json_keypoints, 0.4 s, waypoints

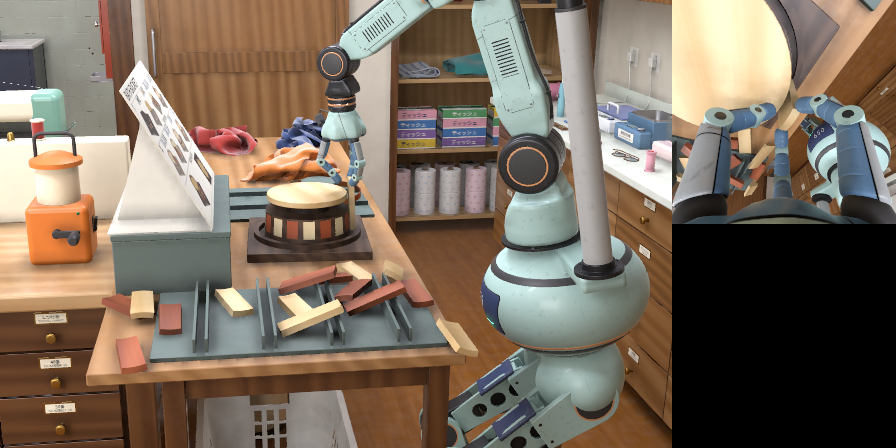R 324 -151 146, -7 -2 -100, -100 -4 7, 31, tips 0 -19 143, 24 10 145, -24 10 145. Base. Camera 413 1728 633, -3 -95 -30, -100 3 0
{"arm": {"points": [332.2, -149.0, 266.1, 349.3, -150.1, 144.6, 298.2, -152.3, 148.2], "thumb": [0.0, -19.2, 143.2], "index": [23.8, 9.6, 145.1], "middle": [-24.2, 10.0, 145.1]}, "base": [0.0, 0.0, 0.000]}

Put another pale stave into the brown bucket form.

{"arm": {"points": [333.7, -149.2, 258.4, 343.7, -150.5, 137.5, 307.2, -152.1, 140.0], "thumb": [0.0, -18.6, 143.3], "index": [12.9, 8.0, 141.4], "middle": [-13.3, 8.1, 141.5]}, "base": [0.0, -0.2, 0.000]}
